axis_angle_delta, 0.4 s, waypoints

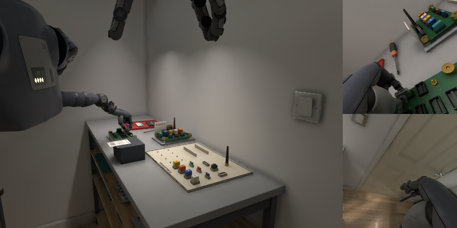R 400 -270 454, 0 0 -100, 100 0 0, 96, tips 15 -12 123, 21 106 124, 4 106 125, -13 107 122, -28 104 102. L 220 703 50, 11 14 -98, -87 -46 -16, 0, tips 16 -41 122, 16 -62 127, 6 -45 62, -11 -43 56, -22 -42 51. Base. Camera 389 -574 414, 6 97 -21, 100 -6 0

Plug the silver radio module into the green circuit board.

right position: 0.0 0.0 0.0
left position: 0.0 0.0 0.0; gripper: 0.8; thumb: -0.1 1.1 0.2; index: -0.2 -0.3 -0.1; middle: 0.0 0.1 0.8; ring: 0.0 0.2 0.8; little: 0.1 0.2 0.7
base: 0.0 0.0 0.0
